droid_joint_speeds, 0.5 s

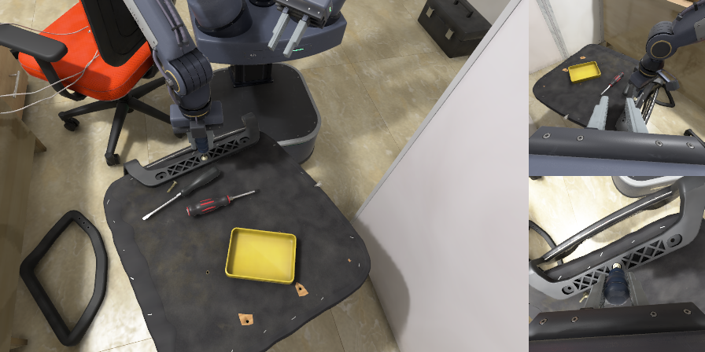R joints 27 39 22 106 -50 46 -146, 448 -273 621, 0 0 -100, 10 100 0, 30. L joints -23 19 19 129 49 -14 113, 399 -77 837, 56 -59 -57, -73 -69 0, 26. Torso joints 297. Camera 943 -277 1275, -48 17 -86, 25 97 6

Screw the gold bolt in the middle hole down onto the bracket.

[-0.34, -0.05, -0.44, 0.00, 0.32, -0.16, 1.84, 1.00, 0.00, 0.00, 0.00, 0.00, 0.00, 0.00, 0.00, 0.76, 0.000]
